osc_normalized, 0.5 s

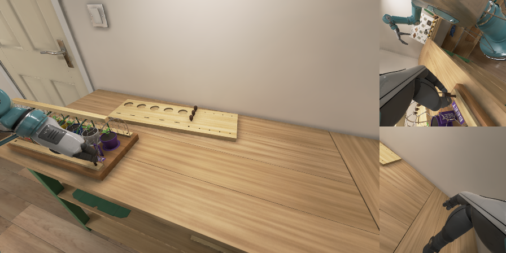R 502 -308 239, 0 0 -100, 100 0 0, 96, tips 15 -12 123, 21 106 124, 4 106 125. L 348 426 75, 39 6 -92, -15 99 0, 4, tips 15 -32 124, 16 -58 126, 6 -45 63. Base. Head 27 37. Camera 206 40 418, 70 37 -61, 46 -89 0

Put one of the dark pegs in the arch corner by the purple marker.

[0.000, 0.000, 0.000, 0.000, 0.000, 0.000, -1.00, 0.000, 0.000, 0.000, 0.000, 0.000, 0.000, 0.000, 0.000, 0.000, -0.009, -0.002, 0.001, 0.000, 0.000, 0.000, 0.81, -0.008, 0.068, 0.014, -0.013, -0.071, 0.019, 0.000, 0.000, 0.000, 0.000, 0.000, 0.000, 0.000, 0.000]
